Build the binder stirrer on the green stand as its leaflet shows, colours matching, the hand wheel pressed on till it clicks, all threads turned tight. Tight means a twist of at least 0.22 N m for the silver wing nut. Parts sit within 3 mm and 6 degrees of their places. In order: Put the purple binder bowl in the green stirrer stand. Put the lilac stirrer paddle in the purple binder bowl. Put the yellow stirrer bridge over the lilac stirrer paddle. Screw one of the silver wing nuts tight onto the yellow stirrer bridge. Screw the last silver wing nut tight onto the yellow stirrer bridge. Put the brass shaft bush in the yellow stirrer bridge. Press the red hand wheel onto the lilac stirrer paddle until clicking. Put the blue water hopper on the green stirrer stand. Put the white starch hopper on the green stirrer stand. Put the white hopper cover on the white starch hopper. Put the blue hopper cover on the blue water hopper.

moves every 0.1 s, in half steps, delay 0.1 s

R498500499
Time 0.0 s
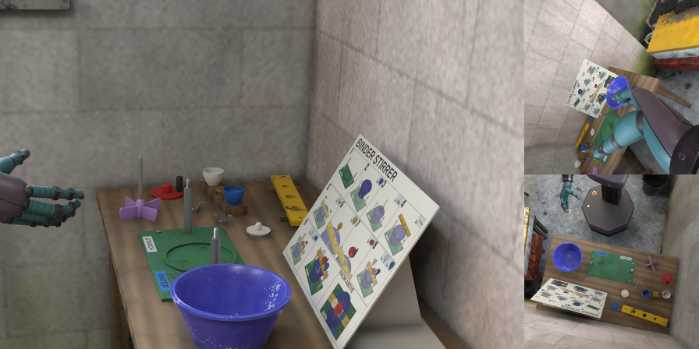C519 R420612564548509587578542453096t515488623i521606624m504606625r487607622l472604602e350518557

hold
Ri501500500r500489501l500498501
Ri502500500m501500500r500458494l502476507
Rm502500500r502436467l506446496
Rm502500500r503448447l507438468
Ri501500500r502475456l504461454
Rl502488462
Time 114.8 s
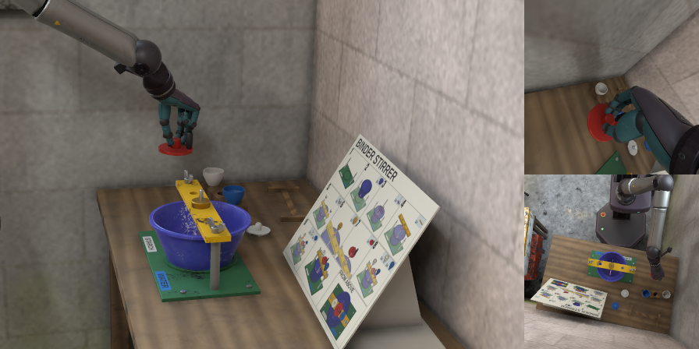C519 R455643722500600500567500575016t515532624i524563625m507563626r490542556l478541551e367547672

R534486372500534500500
R533488369500536500500
R533488369499536502500
R533488369499534502500e503490479
R534488372500532500500
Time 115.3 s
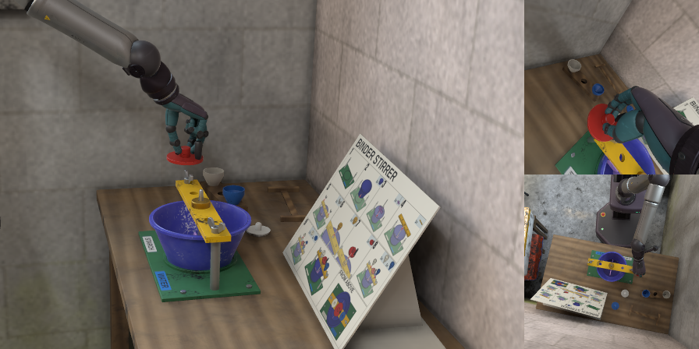C519 R463640695500600501584500555015t515532624i524563625m506563626r490543556l478542551e366543665

R534490372498532499500
R533492374498532499500
R531492377498530499500e520498490
R528496389500524500500e523502494
R524500405500520500500e525502494
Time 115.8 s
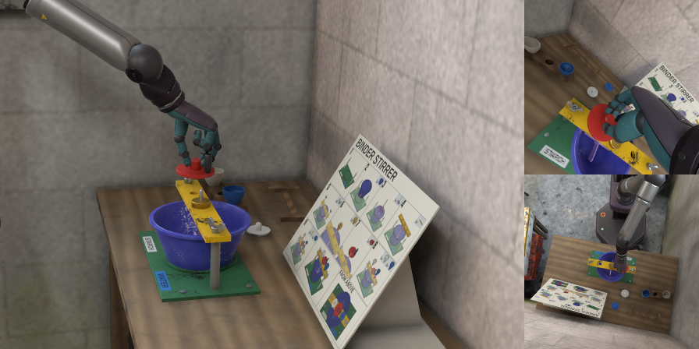C519 R470638668500600500594500534015t515532624i524563625m506563626r490543556l478542551e370542662

R517506428500514500500
R511512454500510500500t501516495i499493498m500489495
R505512476
R501508489
hold
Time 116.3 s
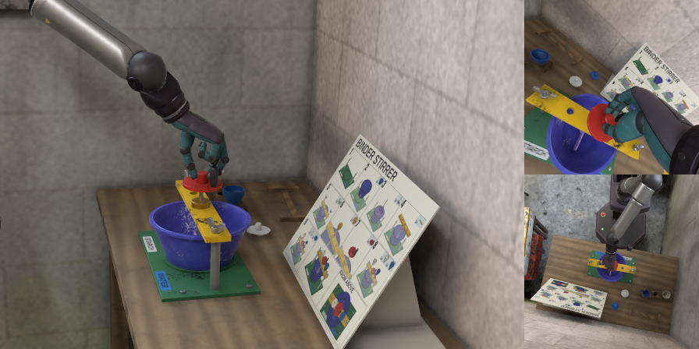C519 R473640657500600501597500526016t515532624i524563625m507563626r490543556l478542551e374542661

hold
hold
R496500498496500498500
R495500497495500497500
R494506499495500497500
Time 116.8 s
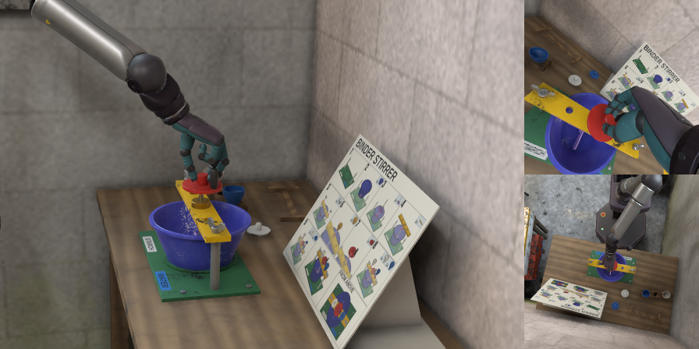C519 R473640656500600499597500526016t515531624i524563625m507563626r490543556l478542551e374542661

R496510498
R496514498
R499516497
R499518497
R499520497
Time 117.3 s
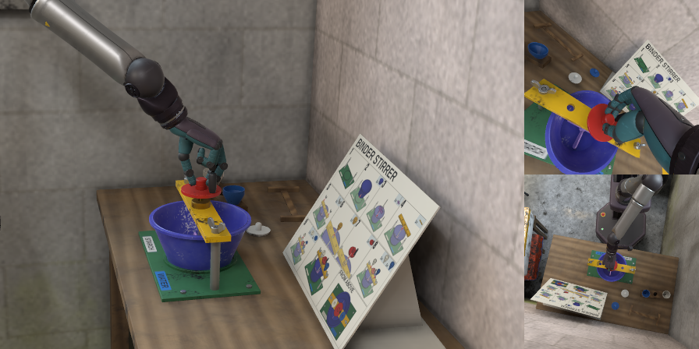C519 R473643656501600498597500526016t515531624i524563625m507563626r490543556l478542551e375543661

R499522497
R497524496
R496528498t502518494m499488495
R496534498t503521493i499492498m499488495
R496534498t502524491i498491497m499489496
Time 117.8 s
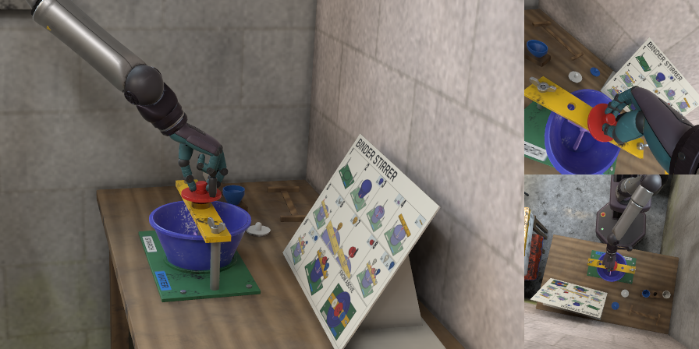C519 R473646656502600498597499525015t516531624i524562625m506561624r490543556l478542551e377543661

R496528500499500502500t502525491i498490497m499489496
R498514499
R498498499
R498484499e484500506
R498472499e479498506
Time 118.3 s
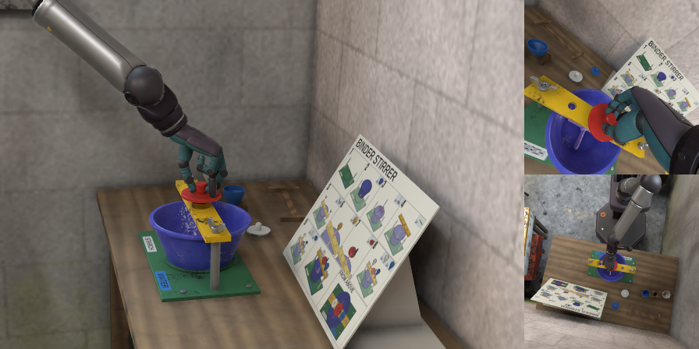C519 R473646656501600497597500525015t516532624i524563625m505561625r490543556l478542551e376543661

R498472499e482496505
hold
hold
hold
hold
R499506497501500498500
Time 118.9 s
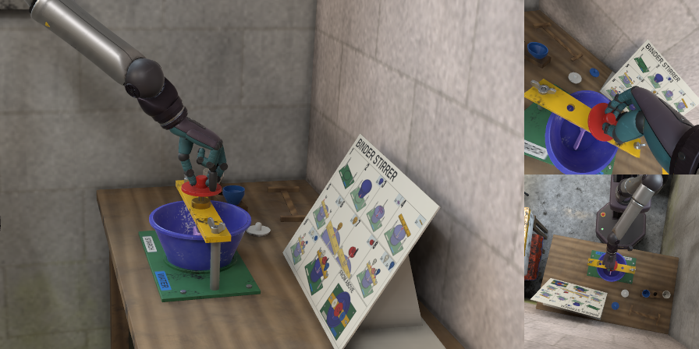C519 R473643656501600497597500525015t516532624i524563625m505562625r490543556l478542551e374543662

R498516499499500497500
R498520499
R498516499
hold
hold
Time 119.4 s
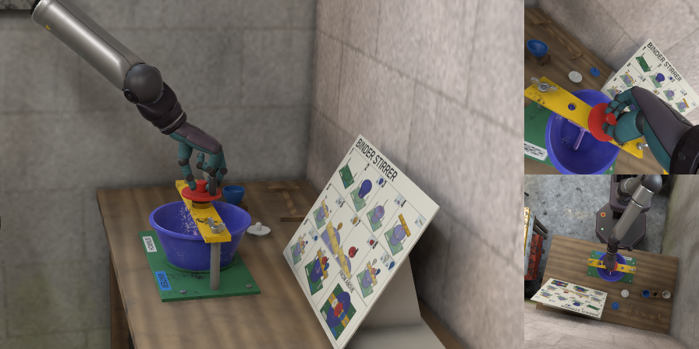C519 R473646657502600497597499525015t516532624i524563625m505562625r490543556l478542551e376543661

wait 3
R499498497t500512496i499494498m500493497
R499496497t501500500i500499500m500499500
Rt500498500i500502500m500502500
Rt500496500i500505500m500504500
Rt499491500i500510500m500510500r500499502l500499501
Rt499491500i500508500m500510500r500496504l501497503
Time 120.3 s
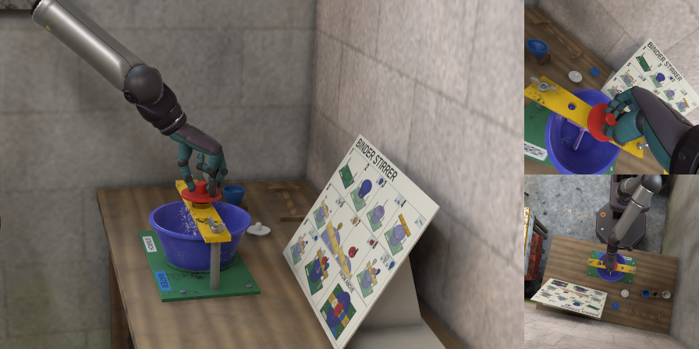C519 R473646657502600497597499525022t516529624i524566625m505565625r490543556l478542551e376543661

Rt499494500i500504500m501507500r500499505l501498505
Rm501502500r500499503
R499486497t500490500i500509500m501509500r500501505l500500502
R498466499t500486500i500514500m500513500l500501503
R498454504503500499500m500512500
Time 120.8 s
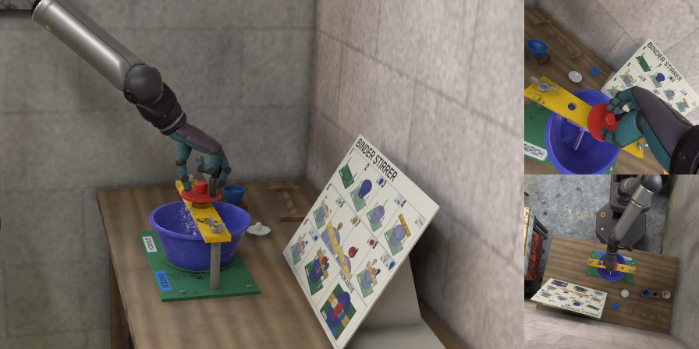C519 R473645657502600497597499525045t515517624i524577626m506577625r490541562l478539556e374542661

R500456509506500501500r500500502l500500503
R507472528513502504500
R515490552522502506500e514510513
R521508579531504509500r500499501e531516518
R526518602542504509500l501500501e546520516
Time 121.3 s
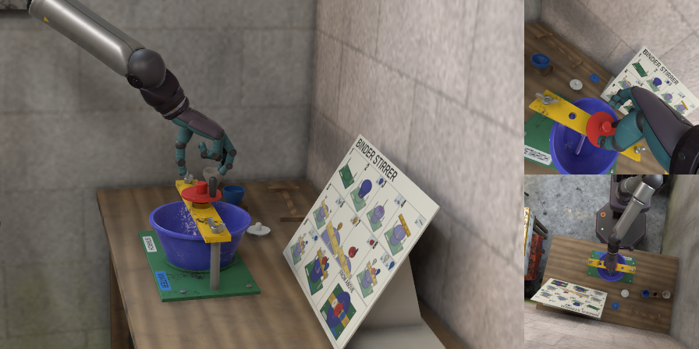C519 R474638663500600505597499524064t515507624i524586625m506586625r490541565l478539559e374543662

R529524614548504510500e557524516
R531528620550506511500
R530532621548506510500
R531534624542506509500
R529538623537506507500
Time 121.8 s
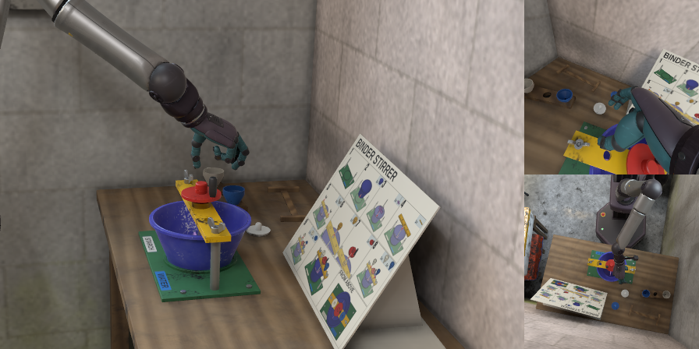C519 R480644690492592538598500520064t515507624i524586625m506586625r490540566l479539560e386549667

R529544623530506506500
R528552620524506505500e543558550
R528560616517506502500e539566557
R523568603513506502500e535568555
R516574581509504500500e533564547
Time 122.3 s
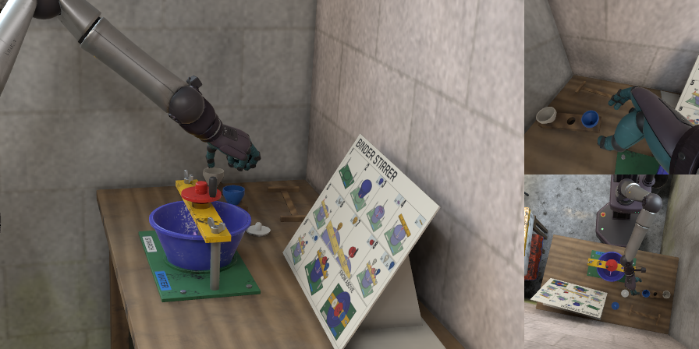C519 R486654716490583555599500517064t515507624i524586625m506586625r490540566l479539560e395561677

R509570554506504501500e528558538
R506562529
R503544512
hold
hold
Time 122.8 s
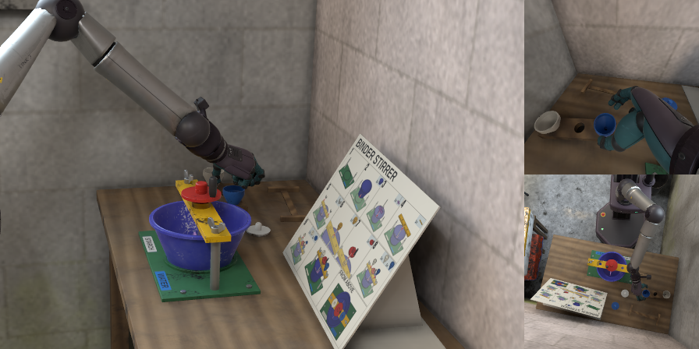C519 R488668726491581558599501515064t515507624i524586625m506586625r490540566l479539560e400570683

R498500499
hold
hold
hold
R497510501
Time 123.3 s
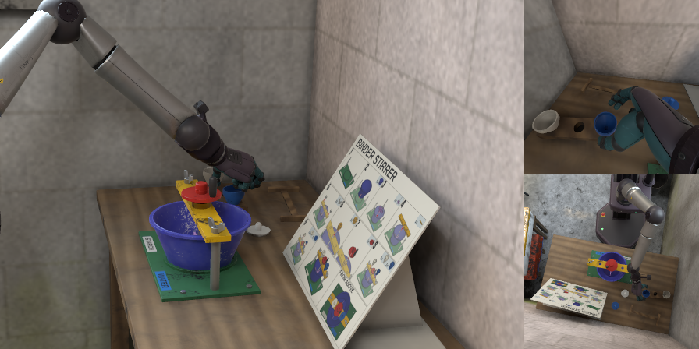C519 R488668727491581558599501515064t515507624i524586625m506586625r490540566l479539560e400570683

R496522507501502498500
R496530509
R496528509
R498518504
hold
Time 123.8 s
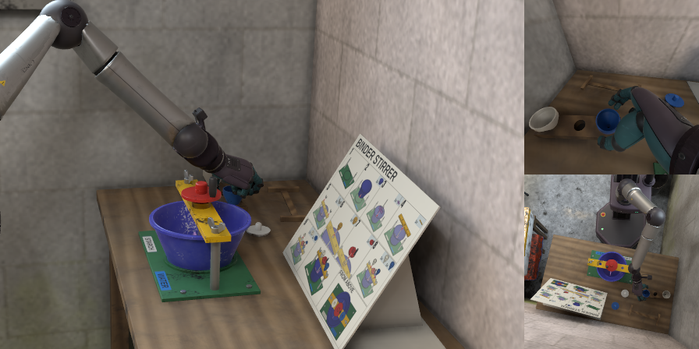C519 R488674729492581558599500514064t515507624i524586625m506586625r490540566l479539560e400574685

hold
hold
R499500497t500505500i500495500m500495500
hold
Rt500505500i500495500m500495500
Rt500504500i500495500m500495500
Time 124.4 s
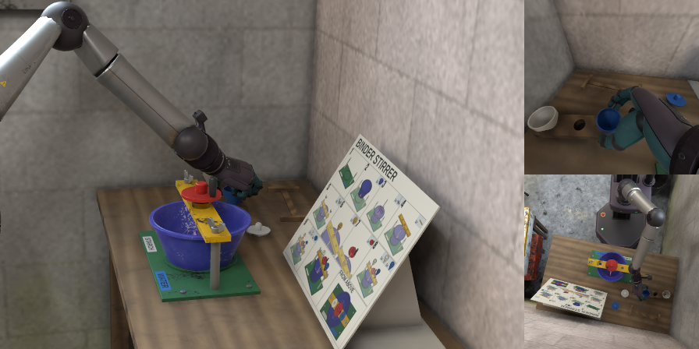C519 R488674729492581558599500514055t515512624i524582625m506582625r490540566l479539560e400574685

Rt500504500i500495500m500495500
Rt500504500i500495500m500495500
Rt500504500i500495500m500495500
Rt499500500i500499500m500499500
Rt500506499i499498499m500498499r500500499l500500499
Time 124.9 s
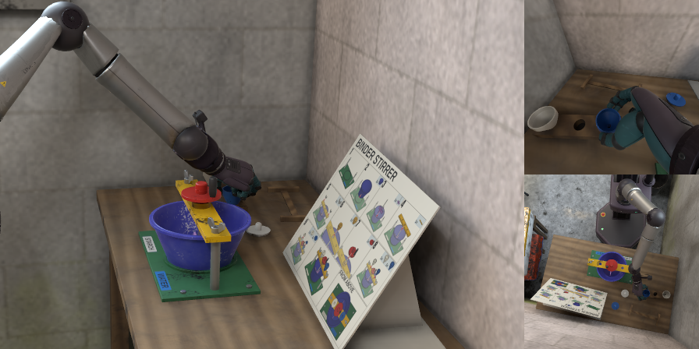C519 R488674729492581558599500514048t515514625i524576626m506577626r490540566l479539560e400574685

Rt501512498i499496499m500496498r500500497l500500497
R499488497t501516498i499493499m500493498
R499464497t501514498r500500497
R501442485500504500500t501514498i499492499m500492498r500500497l501501498
R503426462500508500500m500492499l501501498
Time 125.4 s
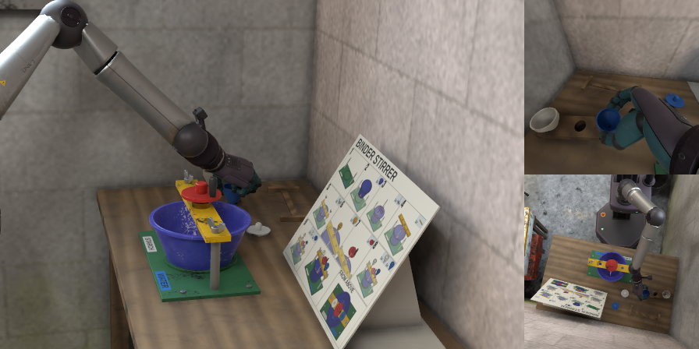C519 R488670728492581558599500513045t515516624i524576625m506576625r490540562l479540557e399571684

R507426432500512500500r500500497l501501498
R511430405500514500500i500492499r500500497l500500498
R513438386500516500500
R514444376500518500500r500501497l500500498e488454456
R514448371500520500500e489460459
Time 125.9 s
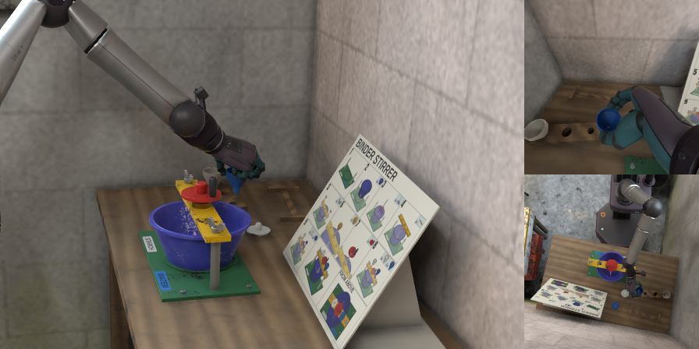C519 R491655709499581559600500502045t515516624i524576625m507576625r490540558l479540553e396559674

R514452371500520500500
R514456371500520500500r499501499l500501498
R515458369500520500500
R513460368500520500500
R514460367500522500500i499493499r500502499
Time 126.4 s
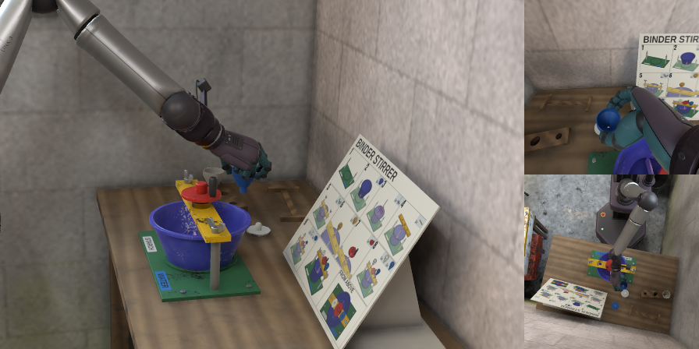C519 R495646682508581558599499487045t515516624i524576625m507576625r490542557l478541551e394552665

R511460368500522500500e500480464
R507462368500522500500e499484466
R495468369499520502500e496484467
R483472367500520500500e494480462
R462482377500518500500e484476463
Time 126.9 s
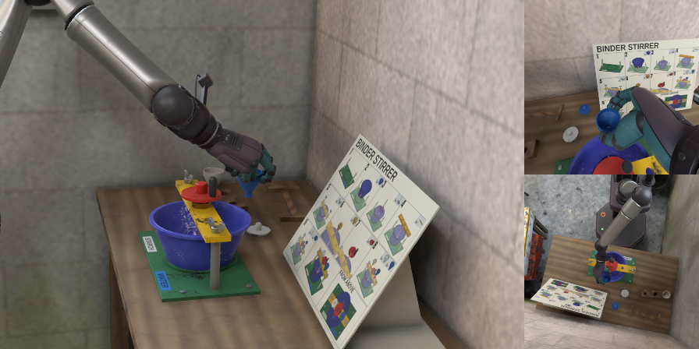C519 R496639654517581556596500472045t515516624i524576625m507576625r490543556l478541551e394548657

R439494392500518500500e473472464
R421510421500516500500e463474471
R415520452500514500500
R426526477499510502500
R447526494499506502500
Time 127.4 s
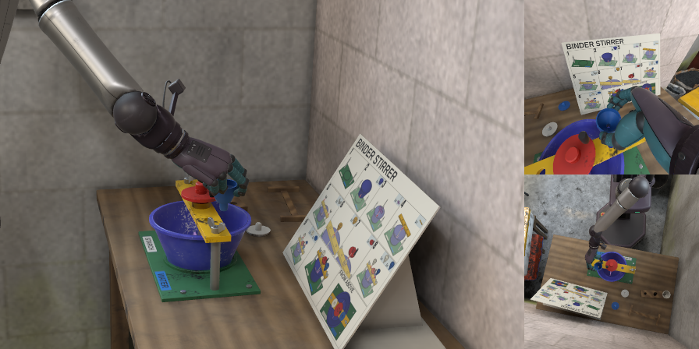C519 R482640637523581554592500461045t515516624i524576625m507576625r490543556l478541551e386542651

R470520499
R485512499500502500500
hold
R496500498
hold
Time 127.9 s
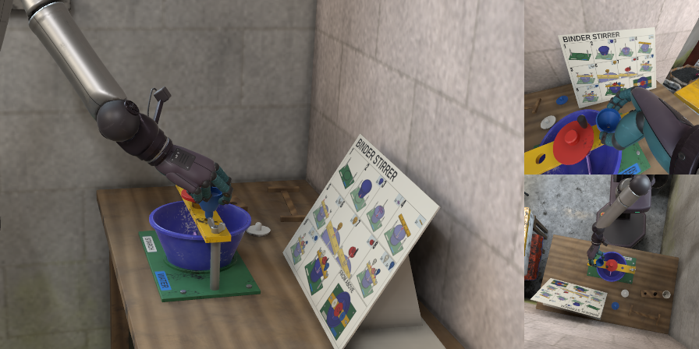C519 R478643637524581553591500459045t515516624i524576625m507576625r490543556l478541551e385542651

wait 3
R498498499
hold
hold
R499500502
hold
R499502502499500502500
R500506500
R498510499
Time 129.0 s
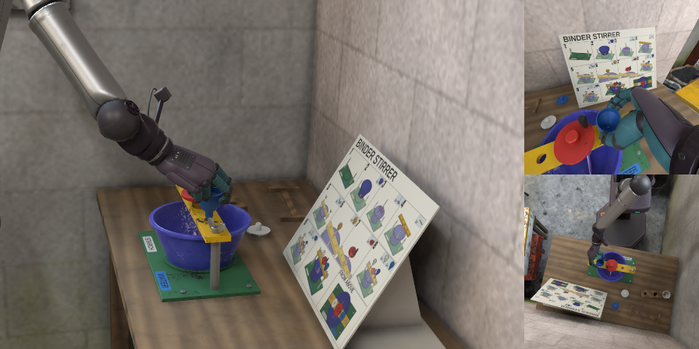C519 R478643638524581553591500459045t515516624i524576625m507576625r490543556l478541551e385542651

R498512499
R498512499
R498510499
R498512499
R498512499
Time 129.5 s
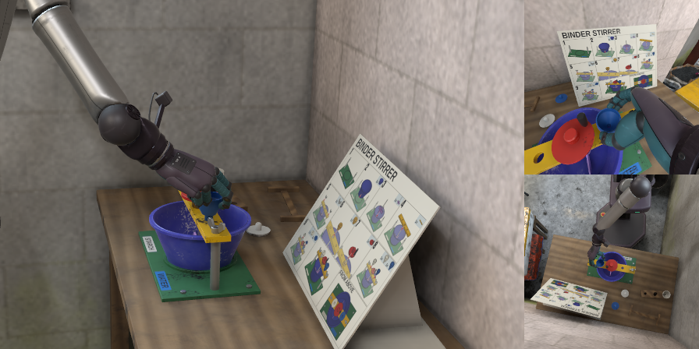C519 R478646638523582553591500459045t515516624i524576625m507576625r490543556l478541551e388543653

R498512499
R498512499
R498510499
hold
hold
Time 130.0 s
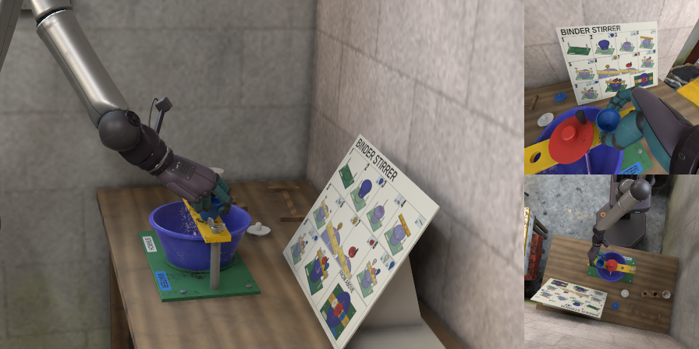C519 R478649638523582553591500459045t516516624i524576625m507576625r490543556l478541551e390545654

hold
R498500499t500507499i500496500m500496499
R498498499t499500500i499500500m500499500
Rt500498500i500502500m500502500
Rt500496500i500504500m500504500
Rt500492500i500510500m500511500r500499502l500499501
Rr500496504l500498505
Rt500496500i500506500m500506500r500499505l500499504
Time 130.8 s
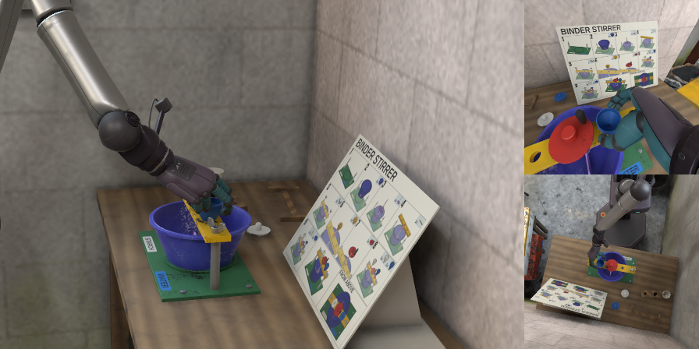C519 R478649638523582553591501459062t515508624i524585625m507586626r490542558l478540552e390545654

Ri500501500r500499503l500499503
R498488495r500501505l501499504
R495468491l501499504
R494446499498496499500l501500504
R495432520501490498500r500500502
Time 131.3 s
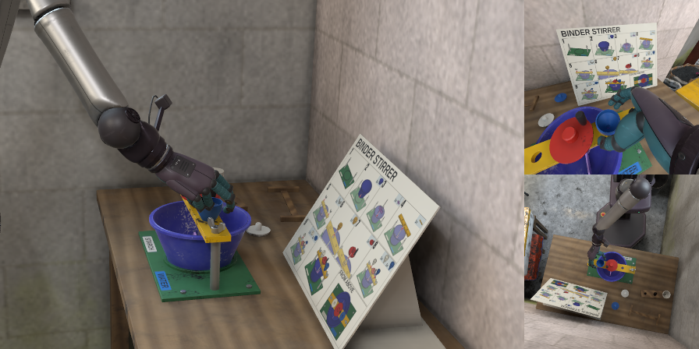C519 R478645638523582553591500460065t515507624i524586625m507587626r490541564l479539559e386542651

R499434553501484498500
R500448587500480500500r500499501
R500468614500478500500r500499501
R499488629500476500500
R500502631503474499500e500510531
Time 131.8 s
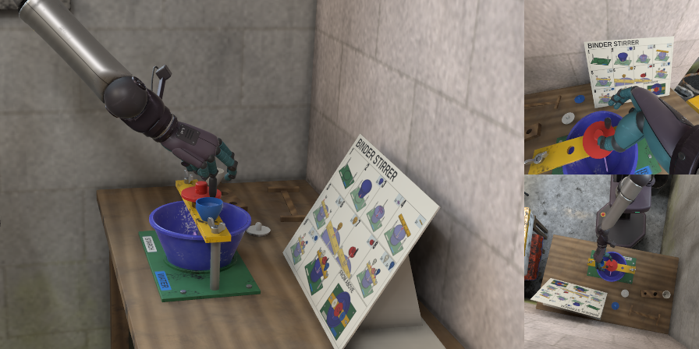C519 R477635656516581556596500473065t515507624i524586625m507587626r490540566l479539560e376538648

R499514633502472501500e512516544
R499518633502472501500
R500522631500472500500
R500524631501472498500
R499524629503470499500
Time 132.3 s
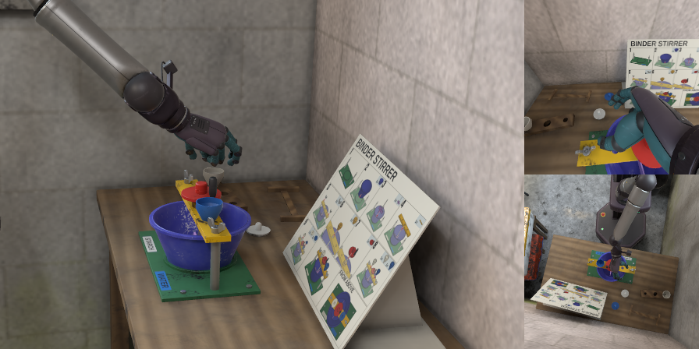C519 R477639685504581558600500493065t515507624i524586625m507587626r490540566l479539560e380542657

R499524631503470499500
R499524629503470499500e527536553
R500524631502472501500e527540558
R500524631502472501500e528544556
R500524631502472501500e529546554
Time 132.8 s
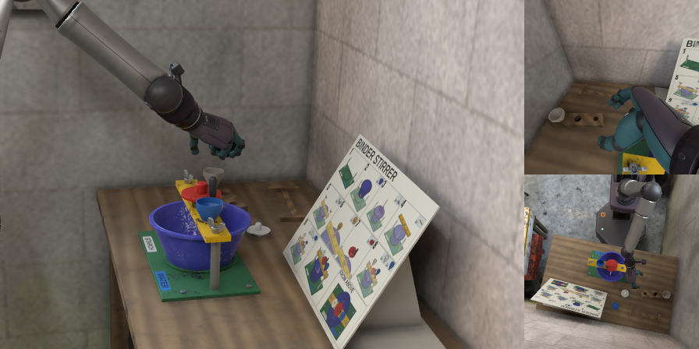C519 R476644714490581558599501515065t515507624i524586625m507587626r490540566l479539560e386550669

R501526630503472499500
R499530629503472499500
R500536627503474499500
R499544624501474498500
R500552618500476500500e535578555
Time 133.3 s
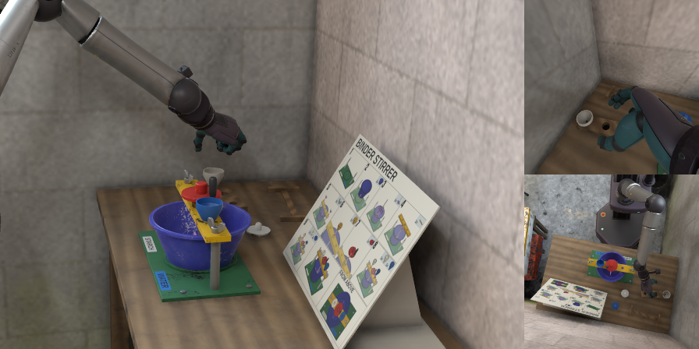C519 R476652742478580556593501535065t515507624i524586625m507587626r490540566l479539560e393562679

R499560602502478501500e535580551
R498566581502482501500
R500564555503486499500
R499554529503490499500
R499538511
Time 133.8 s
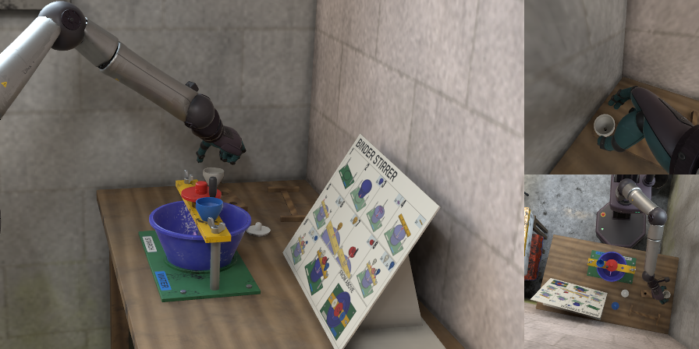C519 R476666759471580552588501548065t515507624i524586625m507587626r490540566l479539560e400577688

R499520502
hold
hold
hold
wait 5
R497510501
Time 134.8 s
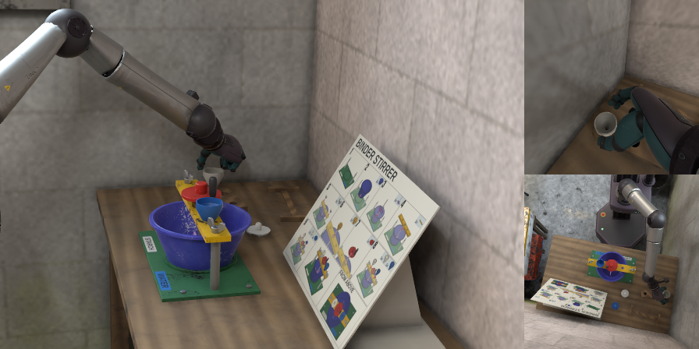C519 R476668759470580553587500549065t515507624i524586625m507587626r490540566l479539560e401578688

R494522504
R493530505
R495526506
R496516503
hold
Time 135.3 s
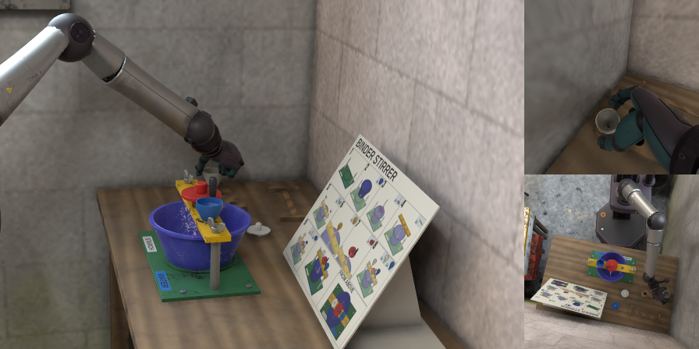C519 R475673761470580553587500549065t515507624i524586625m507587626r490540566l479539560e402581689

hold
hold
R498500499t500506500i500495500m500495500
hold
R500500500t500506500i500495500m500495500
Rt500505500i500495500m500495500
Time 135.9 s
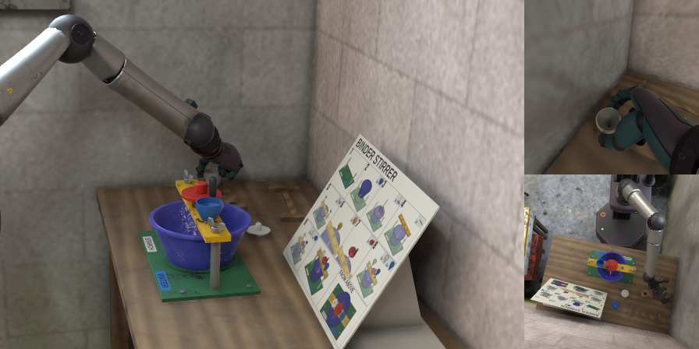C519 R475674761470580553587500549055t515512624i524582625m507582626r490540566l479539560e402581689

Ri500495500m500495500
Rt500504500i500495500m500495500
Rt500504500i500495500m500494500
Rt500501500i500499500m500499500
Rt500507500i499497500m499497499r500500499l500500499
Rt500513498i499495499m499495498r500500497l500500497
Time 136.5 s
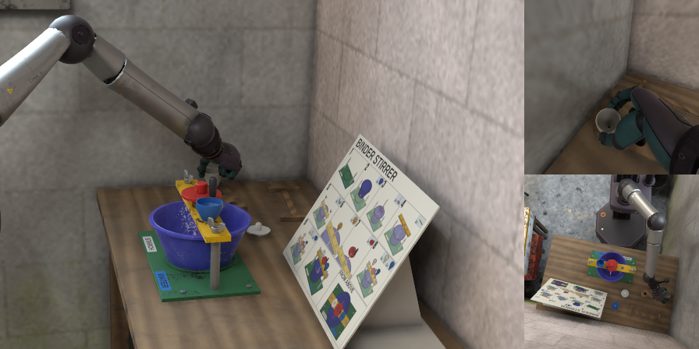C519 R475674761470580553587500549048t515514624i524577626m507577626r490540566l479539560e403582689

R497488496t501515498i499494499m500494498l501500497
R497470496t501516497i499492498m500492498r500500497
R499454488t501515498r500500497l501501498e485476495
R501450471501498498500l500500498e486470489
R504450442500496500500r500500497l500500498
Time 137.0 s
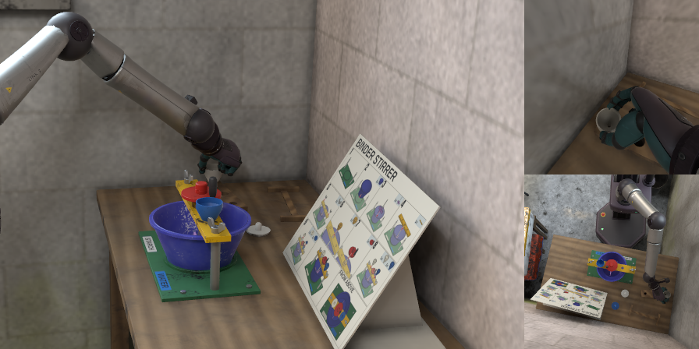C519 R475669760471580553587500549045t515516624i523576625m506577625r490540562l479540556e401578688

R505448413500492500500i500492499r500500497l500500498
R508444388500490500500
R505442376500490500500r500501497l500501498
R506444369500490500500e506450447
R507444368499488502500e506456447
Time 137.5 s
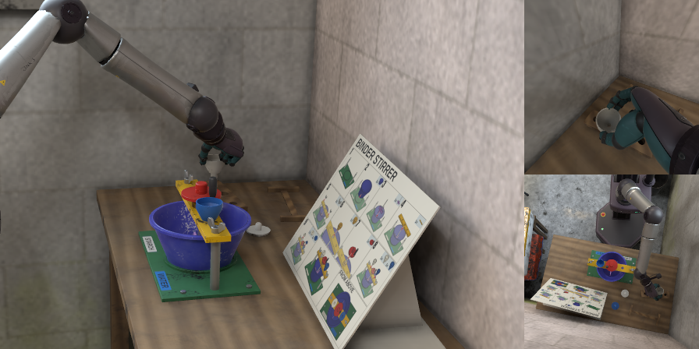C519 R476658740468580551585500553045t515516624i524576625m506576625r490540558l479540553e401566678

R508446366499488502500r499501499l500501499e509462449
R508446366499486502500e511466445
R506448365500486500500e513470446
R506448365500486500500r500502499l500501499e513474446
R504450364500488500500e513476446
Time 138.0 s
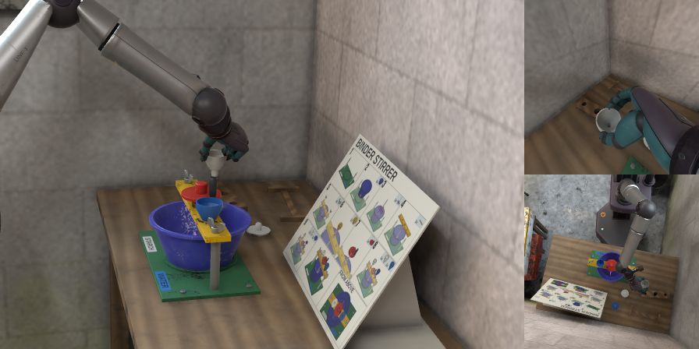C519 R478647712464580548580500560045t515516624i524576625m506576625r490542557l478541552e403558666

R500454364499488502500e515480447
R492460365499488502500e512482448
R482468369501490503500e510484452
R469486385502490501500
R456506412500492500500
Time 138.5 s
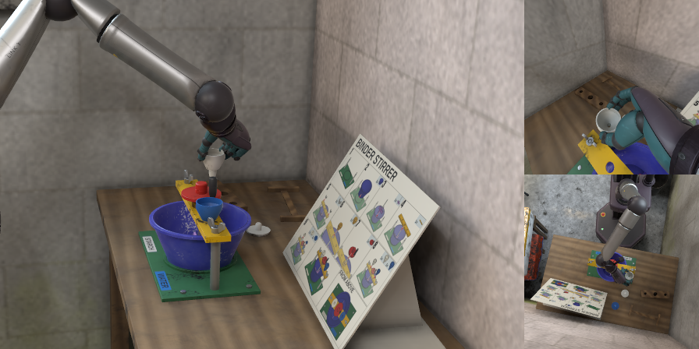C519 R477639684460580545575501566045t515516624i524576625m506576625r490543556l478542551e405554655

R456520445500494500500
R462528473499496502500
R477522489
R488514497
hold
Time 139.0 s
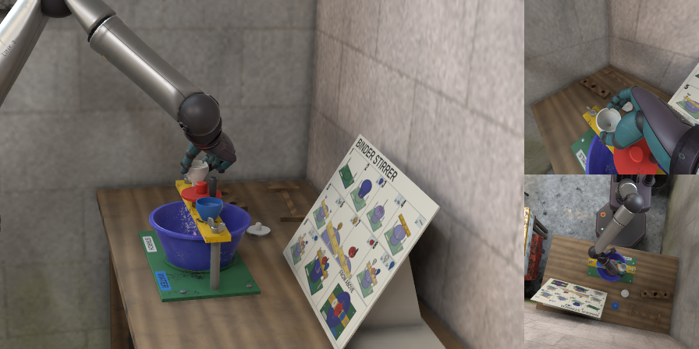C519 R469643674458580543572501569045t515516624i524576625m506576625r490543556l478542551e405553653

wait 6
R498500499
hold
hold
R498498499498500499500
R497498501496500498500
R497500501495500496500
